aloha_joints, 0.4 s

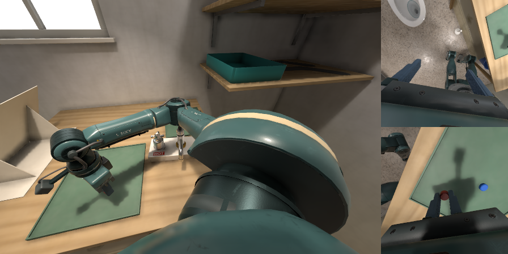R joints 73 36 -78 110 -103 96 -17, 414 -117 885, 1 0 -100, 100 -2 1, 21. L joints -5 125 37 118 -45 96 -136, 307 281 1162, 0 0 -100, 0 -100 0, 110. Torso joints 363. Base. Head -61 38. Camera 72 -75 1304, 39 -69 -61, -87 -49 0
[-0.093, 2.179, 0.653, 2.053, -0.788, 1.681, -2.377, 1.00, 1.278, 0.632, -1.370, 1.922, -1.789, 1.669, -0.293, 0.19, 0.363, 0.000, 0.000, 0.000, -1.056, 0.661]

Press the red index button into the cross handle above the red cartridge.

[-0.093, 2.180, 0.654, 2.054, -0.788, 1.681, -2.376, 1.00, 1.307, 0.908, -1.282, 2.006, -1.687, 1.704, -0.373, 0.00, 0.363, 0.000, 0.000, 0.000, -1.055, 0.661]
